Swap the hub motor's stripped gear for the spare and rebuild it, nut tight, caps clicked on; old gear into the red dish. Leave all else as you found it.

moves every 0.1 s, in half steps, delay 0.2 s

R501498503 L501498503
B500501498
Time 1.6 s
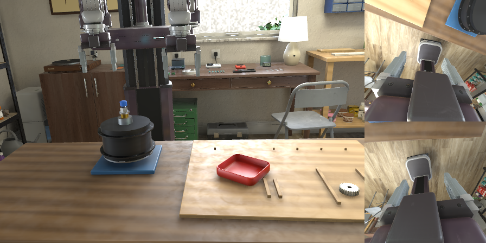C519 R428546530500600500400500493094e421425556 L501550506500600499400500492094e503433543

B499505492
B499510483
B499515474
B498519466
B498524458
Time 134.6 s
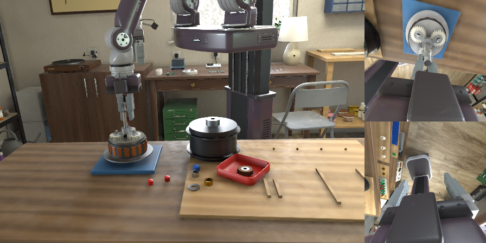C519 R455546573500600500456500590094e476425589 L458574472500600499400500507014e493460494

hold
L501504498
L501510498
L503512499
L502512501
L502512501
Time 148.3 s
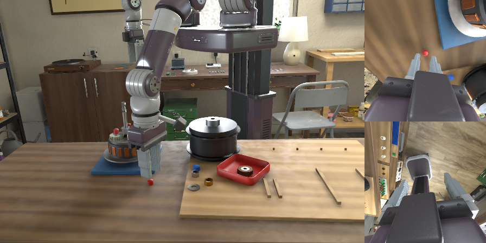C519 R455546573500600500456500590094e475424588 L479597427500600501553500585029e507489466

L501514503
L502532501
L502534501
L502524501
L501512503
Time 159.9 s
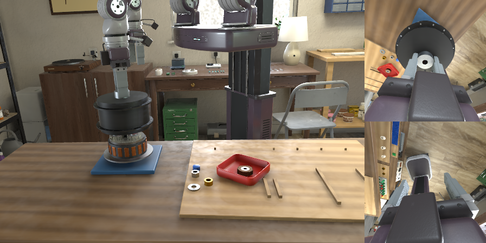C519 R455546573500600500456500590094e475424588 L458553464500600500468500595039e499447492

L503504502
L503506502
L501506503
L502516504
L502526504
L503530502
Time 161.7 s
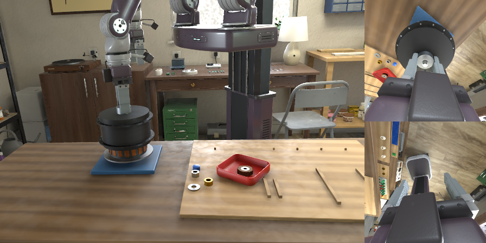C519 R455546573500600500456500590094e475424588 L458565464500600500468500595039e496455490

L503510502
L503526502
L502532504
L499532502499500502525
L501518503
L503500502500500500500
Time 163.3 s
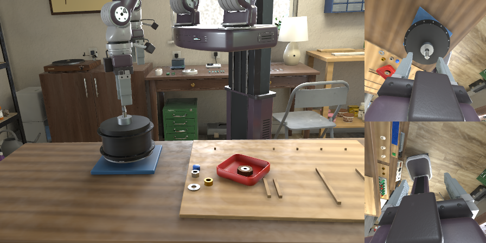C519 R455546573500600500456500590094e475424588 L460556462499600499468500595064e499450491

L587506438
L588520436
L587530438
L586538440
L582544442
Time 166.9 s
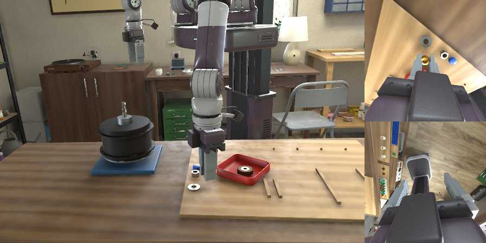C519 R456546573500600500456500590094e475424588 L514595421499600499468501595020e526479458

L445412543
L439420548
L434428552
L429434556
L427440559
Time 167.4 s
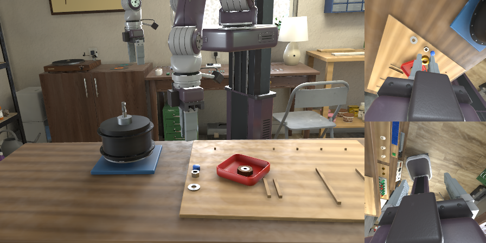C519 R455546573500600500456500590094e475424588 L502573430500600499468501595020e520459468

L426446561
L422450563
L419456564
L416464564
L416470564
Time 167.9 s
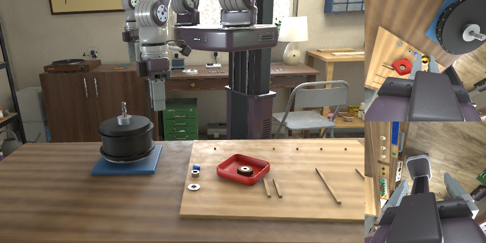C519 R455546573500600500456500590094e475424588 L482558445500600499468501595020e511447481

L420484562
L429498556
L452512540
L476520522
L492514509
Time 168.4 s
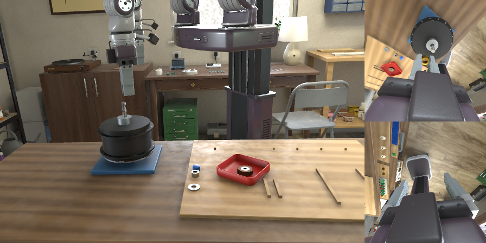C519 R455546573500600500456500590094e475424588 L461552461500600499468501595020e501446491

hold
L502498501500500500500
hold
L502500501
L502506501
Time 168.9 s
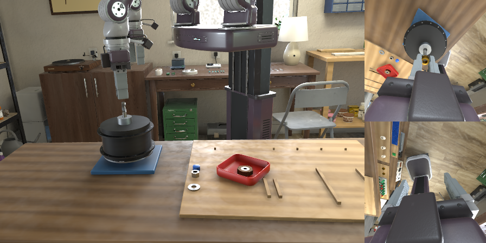C519 R455546573500600500456500590094e475424588 L458555464499600500468500595020e498448492

L502510501
L502512501
L501514503
L501522503
L503532502
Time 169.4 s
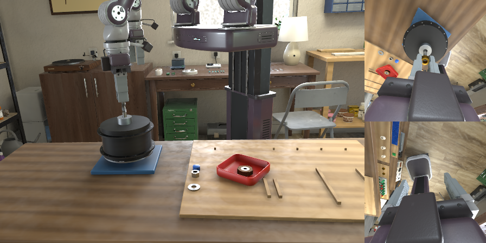C519 R455546573500600500456500590094e475424588 L458558464500600500468500595020e498450491

L503536502
L502534501
L502520501
L502506501
hold
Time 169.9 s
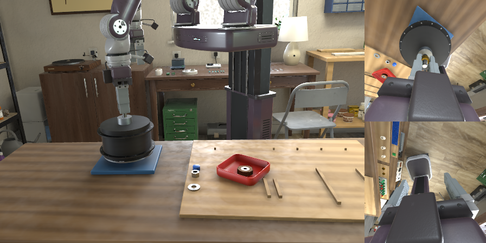C519 R455546573500600500456500590094e475424588 L458566464500600500468500595020e495455490

hold
hold
L502508501
L502516501500500500517
L502512501
hold
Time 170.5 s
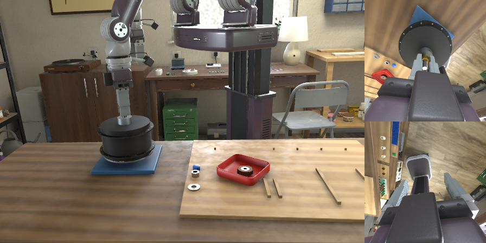C519 R455546573500600500456500590094e475424588 L458568464500600500468500595020e495457489

hold
L501494503
L501484503
L502468501
L502444501
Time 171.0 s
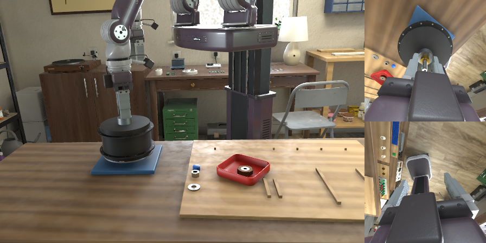C519 R455546573500600500456500590094e475424588 L458569464500600500468500595037e494458489

L504424498
L518428488
L533446472500500500507
L553472449
L569496433
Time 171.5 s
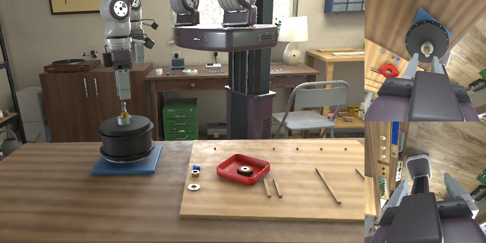C519 R455546573500600500456500590094e475424588 L460553462499600499468500595037e499447491

L575514427
L576528430
L573538431
L572546432
L569552436
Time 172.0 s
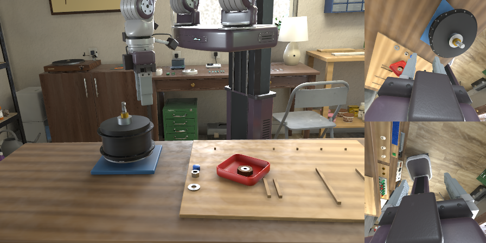C519 R455546573500600500456500590094e475424588 L478555444499600500468499595044e509447482

L567558436
L563564441
L560570446
L553578449
L547584455
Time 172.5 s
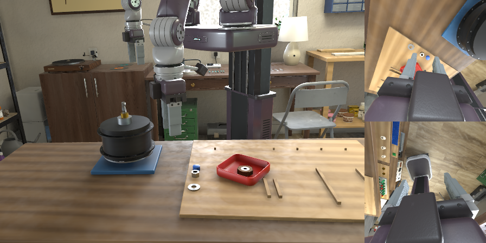C519 R455546573500600500456500590094e475424588 L495571427499600501468499595044e516459468

L538586465
L527584477
L517566489
L508542496
L502518501
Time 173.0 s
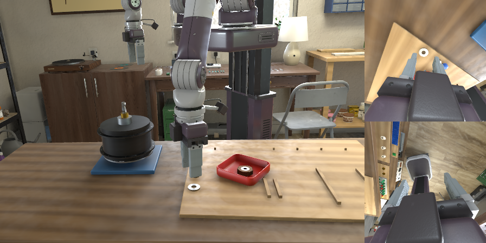C519 R456546573500600500456500590094e475424588 L505593417500600501468499595044e521480458

hold
L501498503
hold
L502500501
L502512501
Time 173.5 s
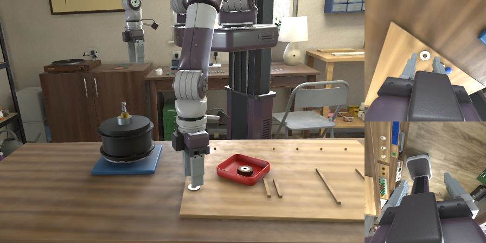C519 R455546573500600500456500590094e475424588 L506597417500600500468500595044e522485457

L501522503
L501522503
L501516503
L501508503
hold
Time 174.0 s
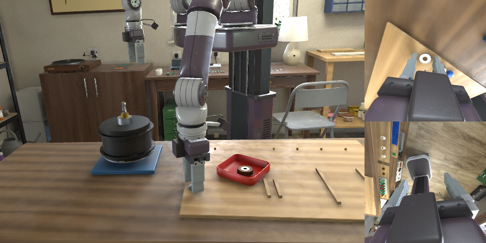C519 R455546573500600500456500590094e475424588 L506602417500600500468500595044e522489457

hold
L501498503500500500460
L502498501500500500460
L502498501500500500460
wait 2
L501496503500500500465
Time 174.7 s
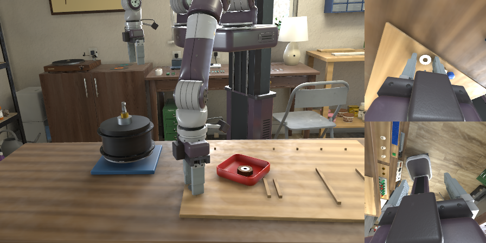C519 R455546573500600500456500590094e475424588 L506603417500600500468500595044e522490457

hold
hold
L501496503
L501484503
L499468504
L493442507
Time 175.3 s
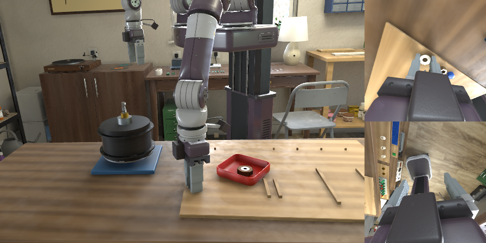C519 R455546573500600500456500590094e475424588 L506602417500600500468500595027e522490457

L487420516
L477408528
L467408538
L456412548
L450420553
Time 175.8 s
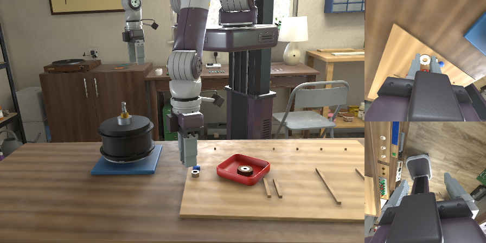C519 R456546573500600500456500590094e475424588 L502584420499600499468501595027e520475460

L445426557
L442432562
L438438564
L436444568
L433450568
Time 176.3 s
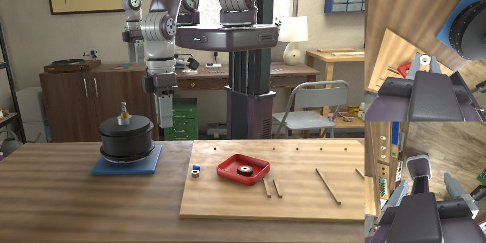C519 R455546573500600500456500590094e475424588 L487565435500600499468501595027e513456471

L431456571
L429462573
L429470573
L433484571
L442500562
